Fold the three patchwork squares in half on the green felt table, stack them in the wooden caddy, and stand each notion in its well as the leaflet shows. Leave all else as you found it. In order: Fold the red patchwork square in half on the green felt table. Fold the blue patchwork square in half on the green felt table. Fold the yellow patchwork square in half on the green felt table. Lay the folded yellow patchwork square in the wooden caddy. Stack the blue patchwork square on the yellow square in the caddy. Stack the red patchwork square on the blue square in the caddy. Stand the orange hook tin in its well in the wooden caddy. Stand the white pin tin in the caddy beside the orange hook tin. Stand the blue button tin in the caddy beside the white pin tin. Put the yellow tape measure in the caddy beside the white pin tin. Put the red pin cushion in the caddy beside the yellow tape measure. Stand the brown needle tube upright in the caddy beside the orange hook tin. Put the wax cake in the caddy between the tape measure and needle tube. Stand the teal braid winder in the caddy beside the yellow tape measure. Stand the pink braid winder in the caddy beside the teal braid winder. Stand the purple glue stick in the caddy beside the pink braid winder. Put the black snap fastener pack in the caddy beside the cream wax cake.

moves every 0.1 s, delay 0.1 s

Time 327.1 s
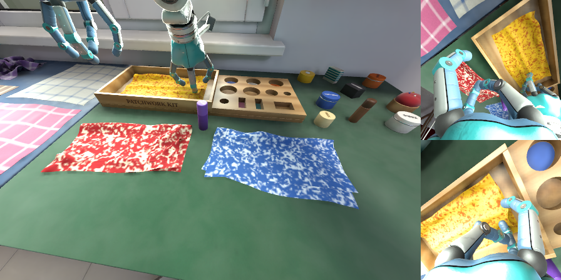C548 R489551351503594534511533406000t500532590i531500624m500530624r468500623e550473310 L445525335500600507489493599000t500481611i550500623m500470623r469500623e391472282 E492548

R500500496
R501500496
R501500495
R501500495
R501499495
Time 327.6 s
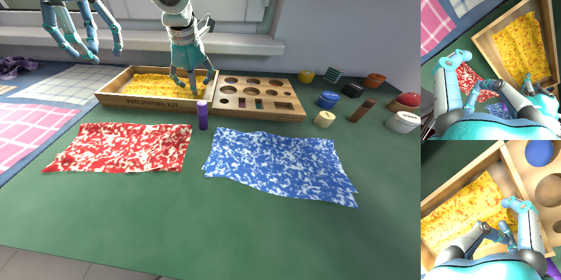C548 R489552349503594534511533406000t500532590i531500624m500530624r468500623e550473311 L445525335500600507489493599000t500481611i550500623m500470623r469500623e391472282 E492548

R501499494
R501499494
R501500495
R500500496
R500500496
